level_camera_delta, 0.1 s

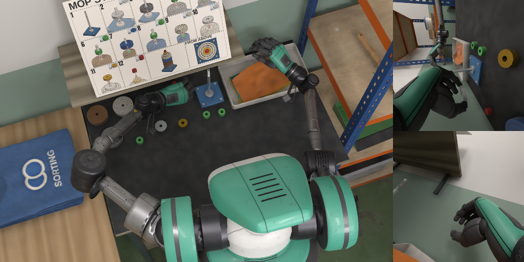R 146 1575 1012, -78 34 53, -24 -94 24, 20, tips 15 29 124, 21 64 125, 4 65 125, -12 64 122, -28 67 109. L -117 1617 890, 7 64 77, -100 8 3, 30, tips 15 -24 124, 22 -74 126, 4 -63 124, -12 -63 122, -28 -65 110. Base. Camera 1709, -4 91 41, 100 4 0

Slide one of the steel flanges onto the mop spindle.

R500500500t500500500i500500500m500500500r500500500l500500500 L502483493499488500483t502480495i499515497m500503499l500500500 B500500500
